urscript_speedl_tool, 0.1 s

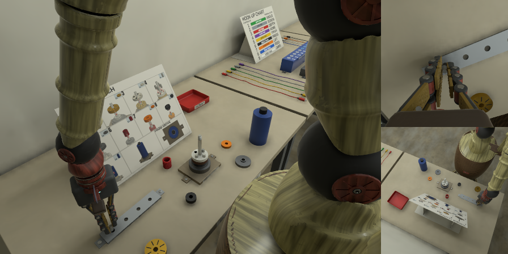R -229 594 376, 0 100 0, 88 0 47, 8. Base. Camera 638, -1 60 80, 100 2 0

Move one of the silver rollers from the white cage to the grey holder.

speedl(in_tool([0.009, 0.004, 0.012, 0.00, 0.00, 0.00]), a=5)
rq_move(255)
set_base([0.000, 0.000, 0.00])
